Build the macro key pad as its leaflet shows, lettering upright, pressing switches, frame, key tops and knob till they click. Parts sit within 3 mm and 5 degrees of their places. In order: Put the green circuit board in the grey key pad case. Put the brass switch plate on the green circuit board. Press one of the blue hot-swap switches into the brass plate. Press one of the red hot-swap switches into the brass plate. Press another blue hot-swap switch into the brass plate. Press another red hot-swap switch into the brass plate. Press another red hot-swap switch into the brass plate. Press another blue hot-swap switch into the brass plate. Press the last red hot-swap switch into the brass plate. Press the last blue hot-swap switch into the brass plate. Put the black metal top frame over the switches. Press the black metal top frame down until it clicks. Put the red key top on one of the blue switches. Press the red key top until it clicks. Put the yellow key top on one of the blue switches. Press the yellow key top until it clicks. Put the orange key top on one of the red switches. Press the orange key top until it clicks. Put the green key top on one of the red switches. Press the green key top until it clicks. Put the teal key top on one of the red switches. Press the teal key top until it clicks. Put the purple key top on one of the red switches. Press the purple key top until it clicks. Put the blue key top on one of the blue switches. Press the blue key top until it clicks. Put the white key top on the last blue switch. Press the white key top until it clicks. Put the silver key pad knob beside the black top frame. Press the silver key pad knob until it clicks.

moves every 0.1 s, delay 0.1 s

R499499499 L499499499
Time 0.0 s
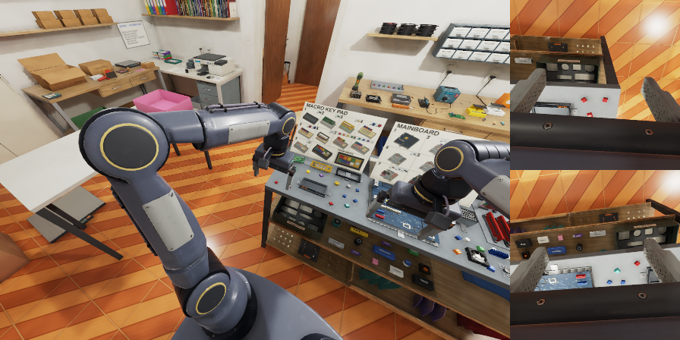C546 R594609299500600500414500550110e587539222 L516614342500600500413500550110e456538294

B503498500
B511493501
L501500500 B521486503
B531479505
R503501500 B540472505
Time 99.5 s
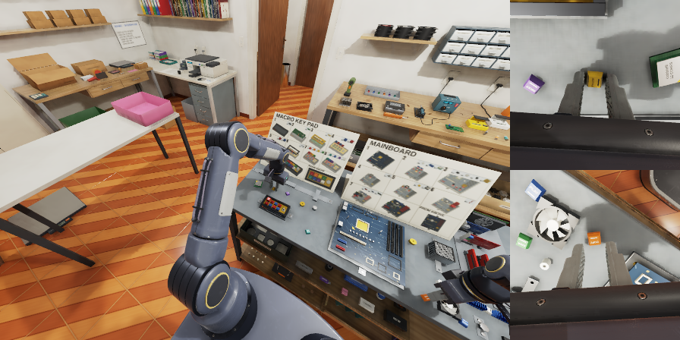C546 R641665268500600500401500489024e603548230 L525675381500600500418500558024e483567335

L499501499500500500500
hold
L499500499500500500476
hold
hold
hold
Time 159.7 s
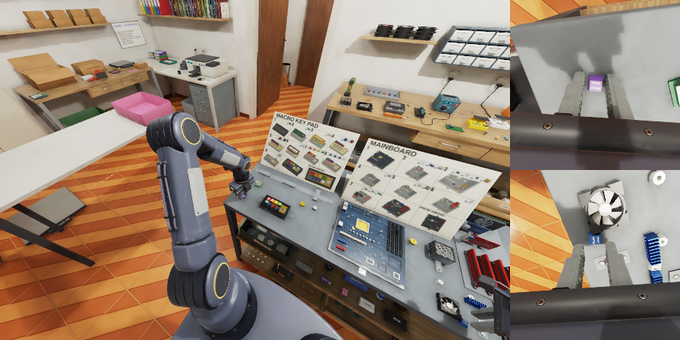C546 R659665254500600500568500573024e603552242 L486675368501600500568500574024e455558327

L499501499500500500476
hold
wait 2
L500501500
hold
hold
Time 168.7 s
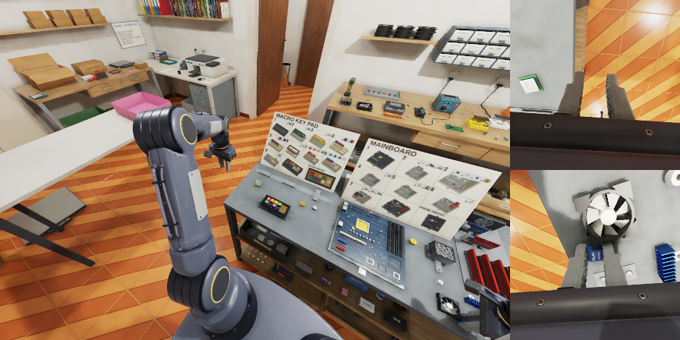C546 R659673254500600500568500573017e608556244 L466644387500600500414500551025e457549317

R492451505500499500500
R483452511500492500500
R472459518500483500500
R460470527499472501500
R452482533499463501500
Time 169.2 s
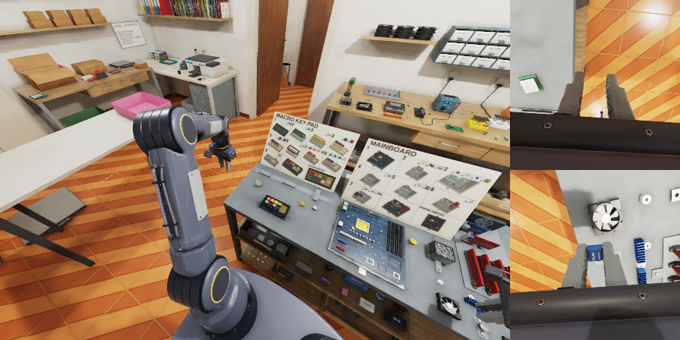C546 R652650259501600501558499581017e594544235 L466644387500600500414500551025e457549317

R447492537500459500500
R446498537500461500500
R445500538500463501500
R445500538500463501500
R445499537501463501500
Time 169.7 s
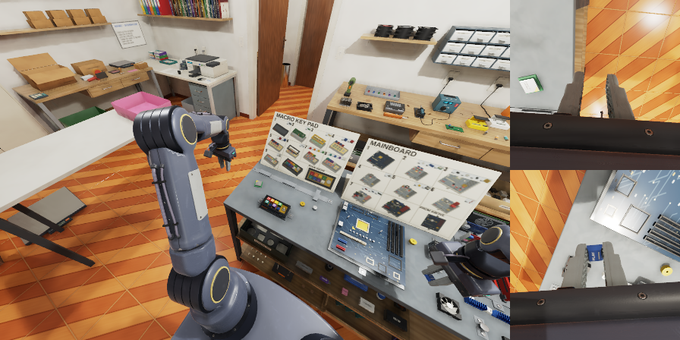C546 R625645278500600500493500600017e585539230 L466644387500600500414500551025e458550317

R446499537501462500500
R447500537500463500500
R446500538500463500500
R446499537500463501500
R447499536500464501500
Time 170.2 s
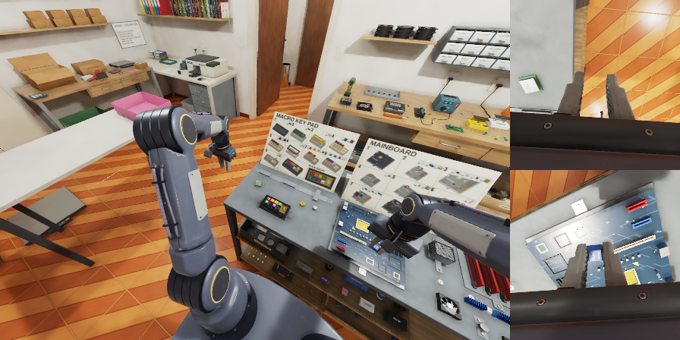C546 R596645299501600500430501571017e581539238 L466644387500600500414500551025e458549317

R447500537501464501500
R446500538501463501500
R446499537501463500500
R447499536500464500500
R448499536500464500500
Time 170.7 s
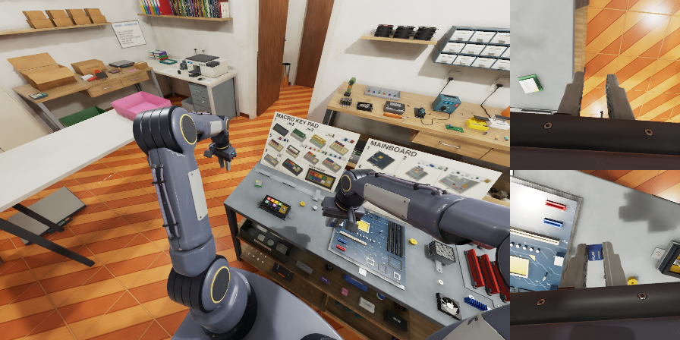C546 R567645319500600500400500509017e574543254 L466644387500600500414500551025e458549317

R448500537501463501500
R446500538501462501500
R448500536501463500500
R447504536501461500500
R451512534501462500500
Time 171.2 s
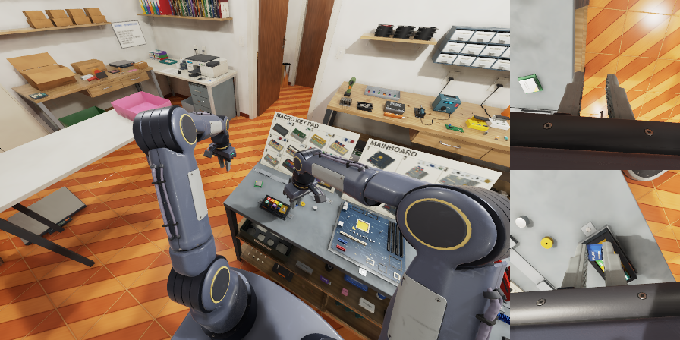C546 R538645339500600499418500443017e564554273 L466644387500600500414500551025e458549317

R461526527500471500500
R474537518501484501500
R487538509501493501500
R495531503
R500516500
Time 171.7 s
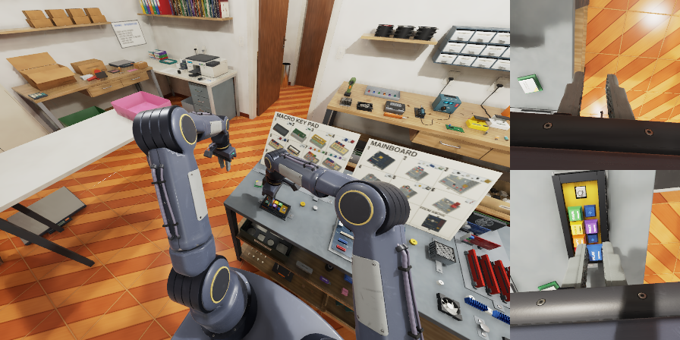C546 R520660352500600499450499414017e554570288 L466644386500600500414500551025e458549317

hold
hold
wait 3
R501499498
R502499498
hold
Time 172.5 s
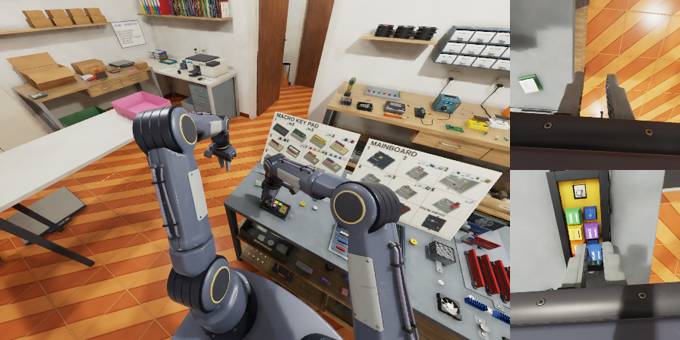C546 R519664352500600499450499414017e554572289 L466644386500600500414500551025e458549317

hold
hold
R500503499
R501506499500501500510
R501505499501501500504
hold
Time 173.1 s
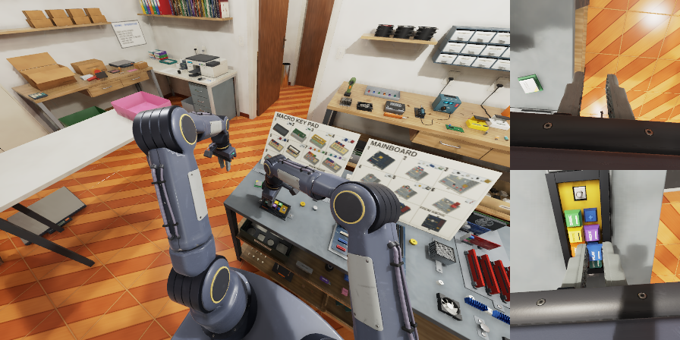C546 R520665352500600499449499414017e554573290 L466644386500600500414500551025e458549317

R501499499
hold
hold
hold
hold
R500497498
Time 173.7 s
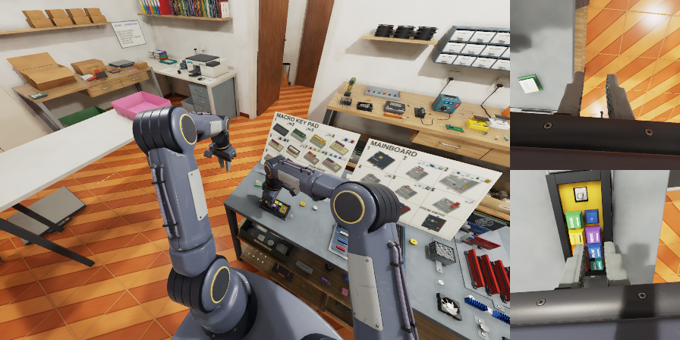C546 R520666352500600500449500414021e554573290 L466644386500600500414500551025e458549317

R499494497
R496495492
R493499488
R494504491
R498507496
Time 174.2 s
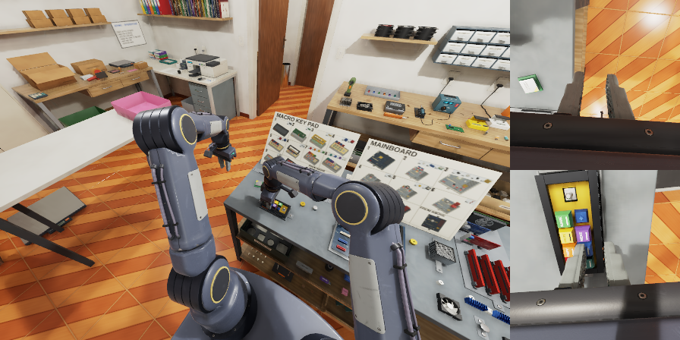C546 R518665349500600500449500414021e553571289 L466644386500600500414500551025e458549317

R501509498
R501510499
R501510499499500500500
R501510499
hold
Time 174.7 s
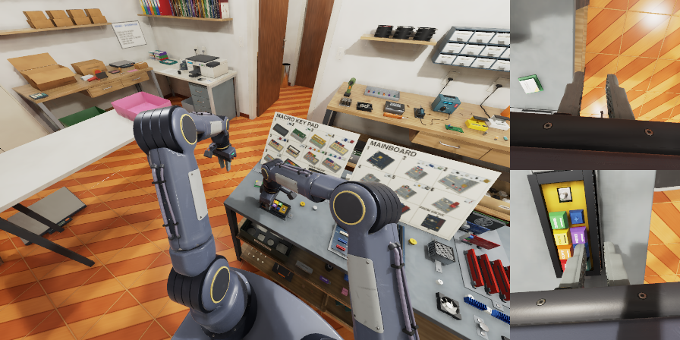C546 R518666350500600501449501414020e553571290 L466644387500600500414500551025e458550318

hold
R501496499
R503481498
R508462495
R515452489500500500503
R529458482500501500500
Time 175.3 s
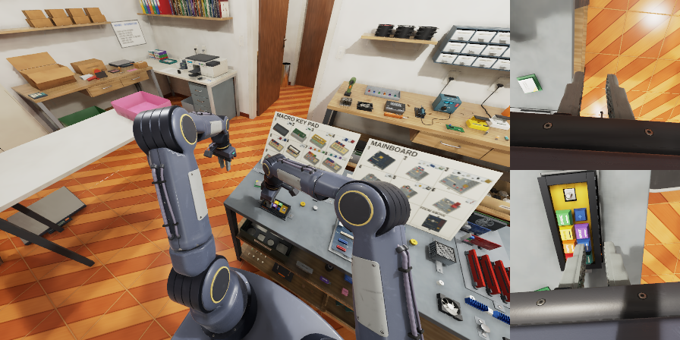C546 R519659348500600500449500414021e555567286 L466644386500600500414500551025e458549317

R542470476
R551484471500502500500
R557493468
R557498467499502500500
R558499467499502500500
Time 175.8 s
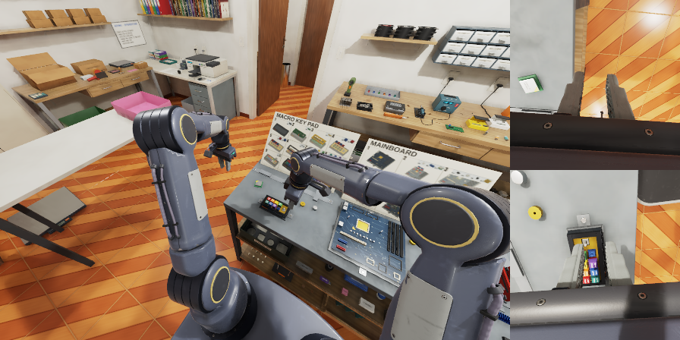C546 R541645336500600500447500415024e570553271 L466644386500600500414500551025e458549317

R557500468500502500500e525487468
R559500467500502500500
R558499467500502500500
R558499468500502499500
R558500467499502499500
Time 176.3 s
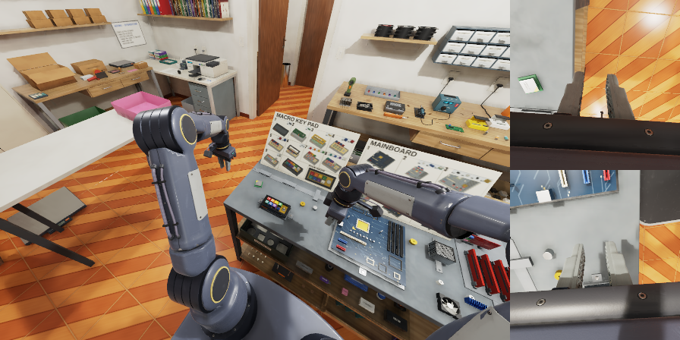C546 R572645320499600500444500417024e585546253 L466644387500600500414500551025e458549317

R557500468499502500500
R558499467500502500500
R558499468
R557499468500502499500
R558500468
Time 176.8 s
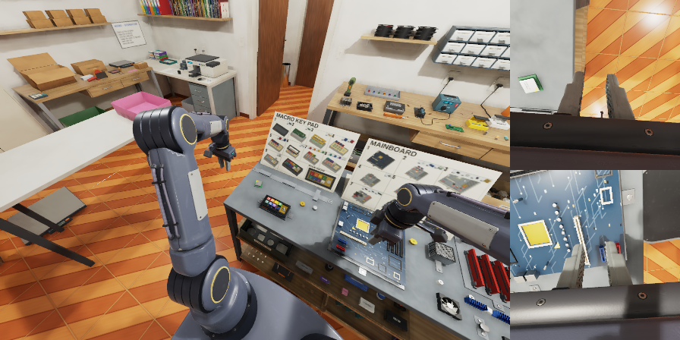C546 R603645303500600500441500419024e594544237 L466644387500600500414500551025e457549317

R558500467500502500500
R558500467500502500500
R556499468500502499500
R557499468500502499500
R556499469500502500500
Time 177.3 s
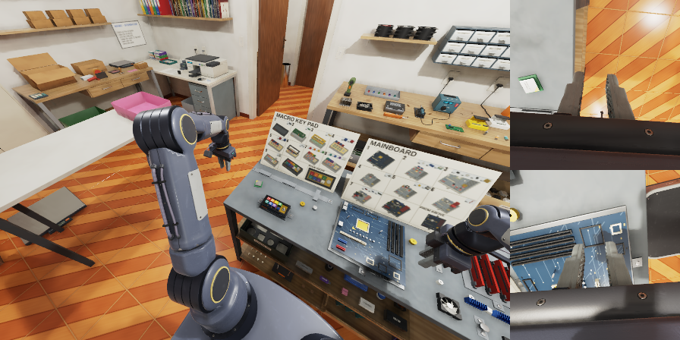C546 R634645286500600500438500421024e599546229 L466644387500600500414500551025e457549317

R557500468500502500500
R557500468500502499500
R558501467500502499500
R554506470500502500500
R552514471500502500500
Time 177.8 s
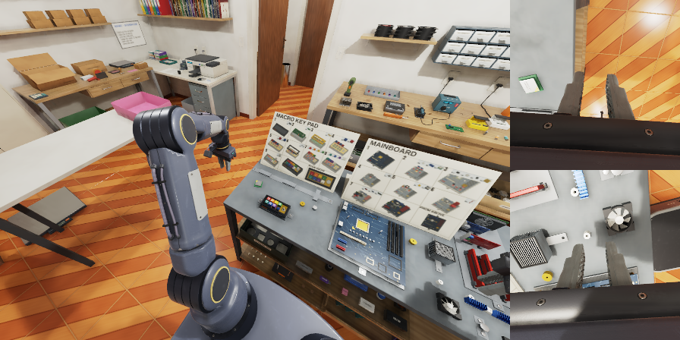C546 R665645270500600500435500424024e609552228 L466644387500600500414500551025e457549317

R540528478500502499500
R528539484
R513538491
R504529497
R500516499
